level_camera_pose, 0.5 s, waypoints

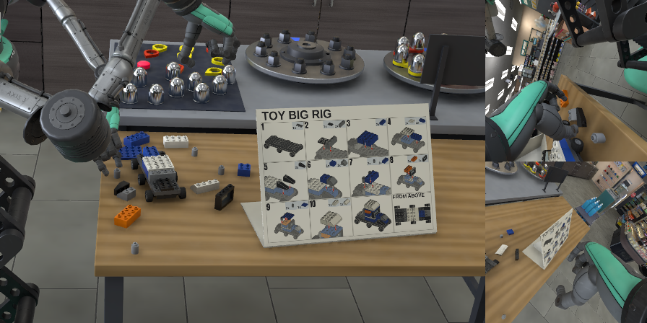R -19 552 1466, 0 100 0, 92 0 40, 36, tips 15 12 112, 15 82 114, 6 43 74, -10 40 66, -21 39 59. L -233 909 1691, 41 86 -29, 28 18 94, 37, tips 15 -11 124, 15 -82 126, 6 -43 74, -10 -40 66, -21 -39 59. Base. Camera 969, 4 46 89, 100 -8 0
R495638616500600500592500540036t500500500i500500500m500500500r500500500l500500500 L442727673541586471528518594037t500500500i500500500m500500500r500500500l500500500 B500500500

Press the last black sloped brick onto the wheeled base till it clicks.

R495638617500600500591500541037i500501500m500500499 L441731674555574461553504585036l501500500
